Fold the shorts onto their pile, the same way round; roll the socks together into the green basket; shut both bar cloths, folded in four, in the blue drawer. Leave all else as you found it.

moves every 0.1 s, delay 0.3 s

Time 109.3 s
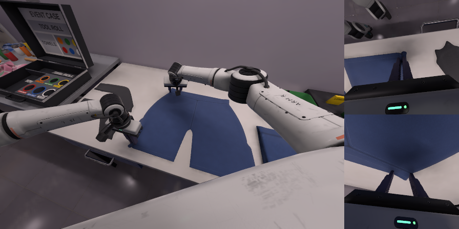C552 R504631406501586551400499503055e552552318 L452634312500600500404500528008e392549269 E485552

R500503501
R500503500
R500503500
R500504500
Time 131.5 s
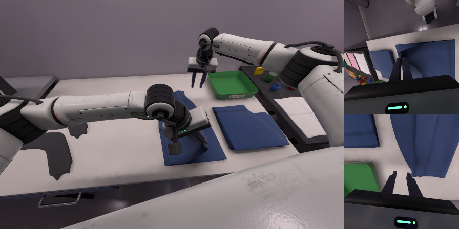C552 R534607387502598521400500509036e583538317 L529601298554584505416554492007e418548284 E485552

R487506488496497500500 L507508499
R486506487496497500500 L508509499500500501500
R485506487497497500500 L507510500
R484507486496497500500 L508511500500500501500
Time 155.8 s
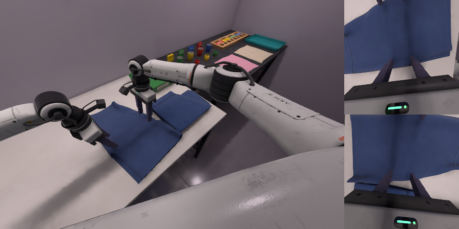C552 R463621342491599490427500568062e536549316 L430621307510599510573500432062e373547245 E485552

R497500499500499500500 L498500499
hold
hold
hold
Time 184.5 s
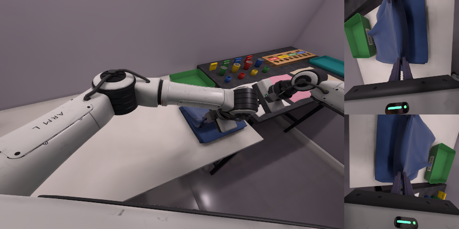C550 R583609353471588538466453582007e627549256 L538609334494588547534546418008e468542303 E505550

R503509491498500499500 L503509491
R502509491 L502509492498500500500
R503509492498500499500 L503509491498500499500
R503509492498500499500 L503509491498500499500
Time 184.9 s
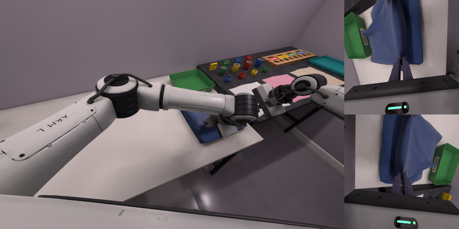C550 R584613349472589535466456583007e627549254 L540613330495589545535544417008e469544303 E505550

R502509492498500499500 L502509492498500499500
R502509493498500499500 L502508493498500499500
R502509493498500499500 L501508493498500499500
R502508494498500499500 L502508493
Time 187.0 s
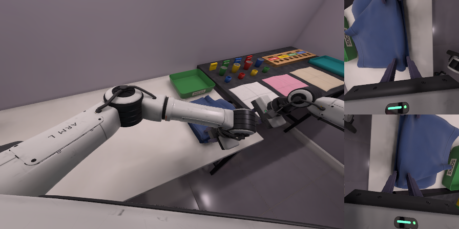C550 R587623339475593528464465587036e629551250 L543623321498593537536535414037e470551301 E505550

R503497490494500498500 L504497490494500498500
R503496490495500498500 L504497490495500498500
R503496491495500497500 L503496491495500498500
R504495492494500497500 L503494492495500498500
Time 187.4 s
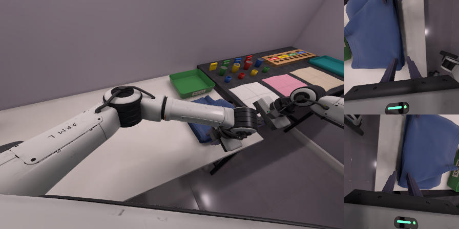C550 R589622334478595520464473589036e629549250 L545622315501596530537527411037e469552301 E505550

R503492494494500498500 L502492494495500498500
R502490495495500498500 L502490495495500498500
R501489496496500498500 L502489496495500498500
R501488497496500499500 L501488497496500498500
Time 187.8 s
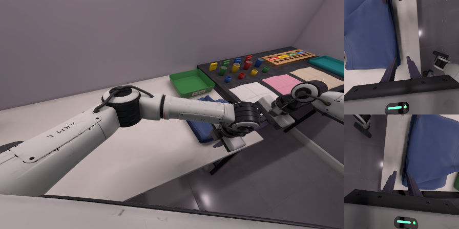C550 R591620330482598512463482591036e629548252 L546620312504597522538519409037e468552301 E505550

R501488498496500499500 L501488498496500499500
R501488498496499498500 L499488498496501499500
R500490496498498498500 L491490500497504500500
R500492495499497499500 L482492503499507501500
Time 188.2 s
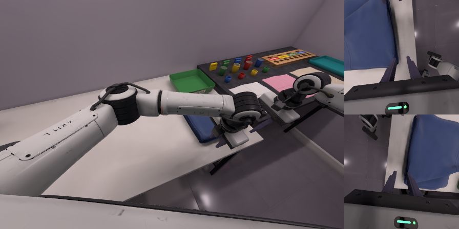C550 R591615329484599506463488592036e628547254 L547615310507599515538512408037e467550302 E505550

R500492494500496499500 L478493504499509501500
R500492494500496498500 L477493505499509501500
R500492494500496498500 L475493505499510502500
R500491494500496498500 L474493504499511502500
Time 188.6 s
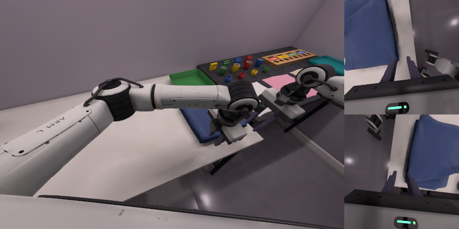C550 R591611327486599503459492591036e628545255 L542611310508599511531509405037e460548305 E505550

R500490493500496498500 L473492505499511502500
R499490493499495498500 L471491506499511502500
R500490492499495498500 L470491506499512502500
R500490492500495498500 L469491505498512503500e475497502
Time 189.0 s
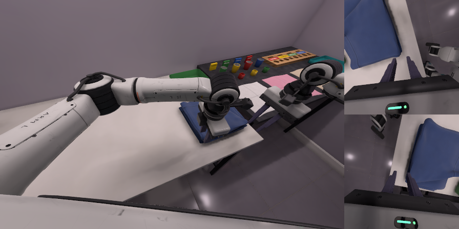C550 R591608324489599502454493588036e629544254 L532608312508599509517508402037e452547307 E505550

R500490491500495498500e502492496 L468490505498512503500e474498501
R500489492500494498500 L468490506499513502500
R500489492500494498500 L468491506499513502500
R500490492499495498500 L469491506498512503500
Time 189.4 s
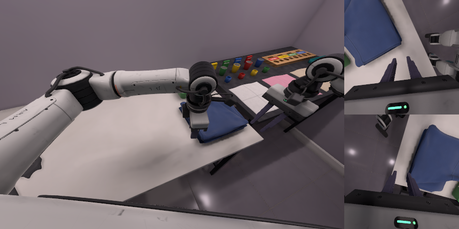C550 R591602321492600502446494584036e630542252 L517603315506600506497506400037e437545309 E505550

R500490492499495498500 L470491506498512503500
R499490493499495498500 L471491506499512502500
R499490493500495499500 L472491505499511502500
R500490493500496499500 L473492504499510502500
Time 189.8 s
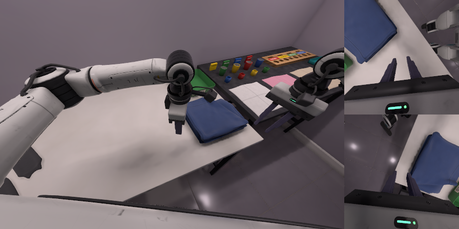C550 R591598317495600501440496580036e630540251 L505600317504600504480505402037e428543308 E505550

R500491493500496498500 L475493504499510502500
R500492494500496498500 L476493505499509502500
R500493495499496499500 L477493504499509502500
R500494495499497499500 L480493504499508501500
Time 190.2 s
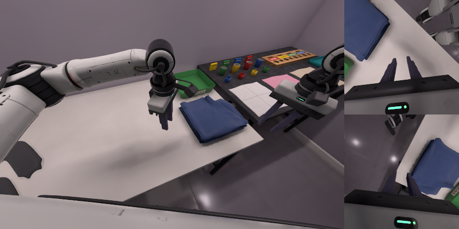C550 R591594314497600500435498576036e631539250 L492596319502600502463503407037e418541306 E505550

R500496497500498499500 L488496502499505501500
hold
hold
hold
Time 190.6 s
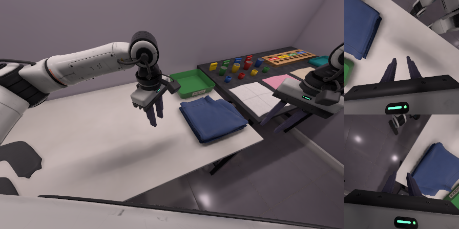C550 R591590312500600500430500571036e631538249 L482593321501600500450500414037e410539304 E505550

E501498
E508487
E518472
E522465
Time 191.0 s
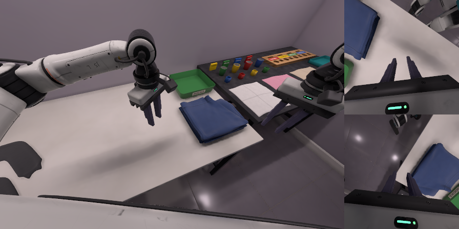C550 R591590312500600500430500571036e631538249 L481593321500600500449500414037e410539304 E505550

E516473
hold
hold
hold
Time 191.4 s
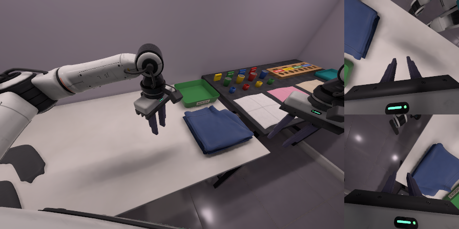C545 R595592305500600500434500575036e632539241 L487594321500600500444500417037e414541308 E508545

hold
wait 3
B497500496
B492500488
B486500480
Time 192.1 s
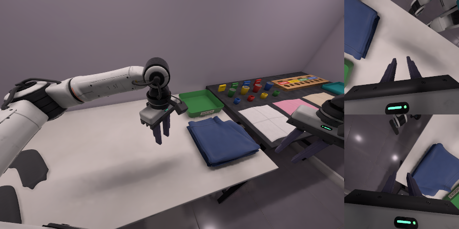C542 R598593302500600500436500577036e632540236 L489595321500600500442500419037e416542309 E510542

R501499498 B480500473
B475501465
L501500500 B470502458
R500500499 B466502452
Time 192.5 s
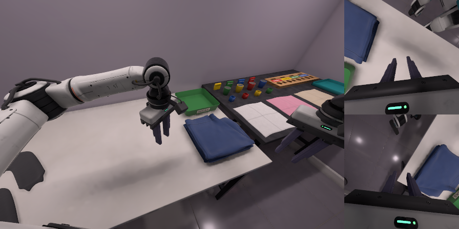C542 R598593301500600500436500577036e632540236 L489595321500600500442500419037e416542309 E510542

B462502446
B458502440
R500500499 B454502435
L500499499 B451503430
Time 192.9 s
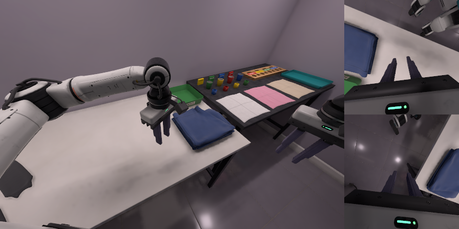C542 R598593301500600500436500577036e632540236 L490596321500600500442500419037e417542309 E510542

R500499499 B448504427
B446504424
B444504421
L500500500 B443504419
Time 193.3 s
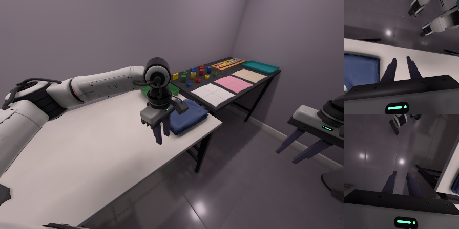C542 R598593301499600500436500577036e632540242 L490595321499600500442499419037e414542310 E510542

B443504418
B443505418
B443505419
B443504420
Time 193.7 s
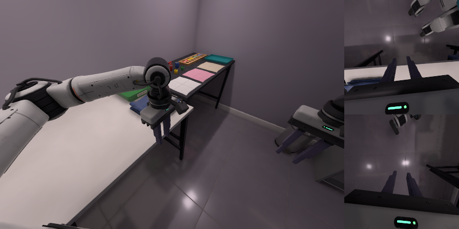C542 R598593301499600500436499577036e632540243 L490595321499600500442499419037e414542310 E510542

B445503422
B447504425
B450504428
B452503432
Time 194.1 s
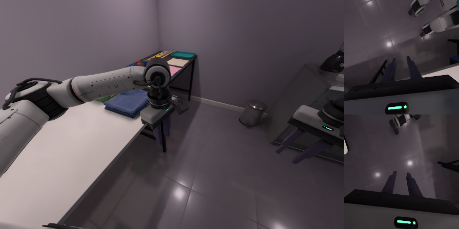C542 R598593301499600500436499577036e632540243 L490595321499600500442499418037e414542310 E510542

B456502437
B459502443
B464502449
R499500501 B468501455
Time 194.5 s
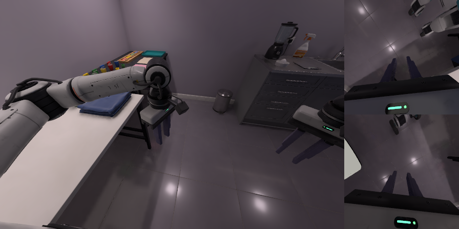C542 R598593301499600500436499577036e632540242 L490595321499600500442500419037e415542310 E510542

L499500501 B473501461
B478501468
R499500501 B483500476
B489500484
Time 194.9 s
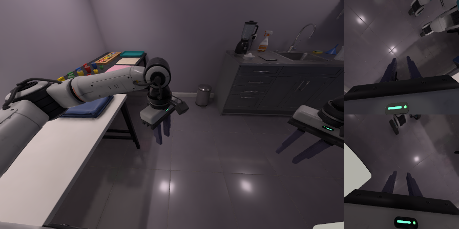C542 R598593301500600500436499577036e632540239 L490595321499600500442500419037e416542310 E510542

L499501500 B494500492
L499501501
B500500504
B500500510
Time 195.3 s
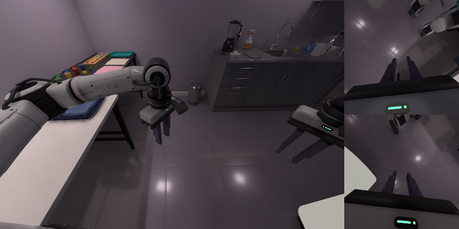C542 R598593302500600500436499577036e632540237 L489595321500600500442500419037e416542310 E510542

B500500515
B500500520
R499500501 L499500500 B500500525
B500500530
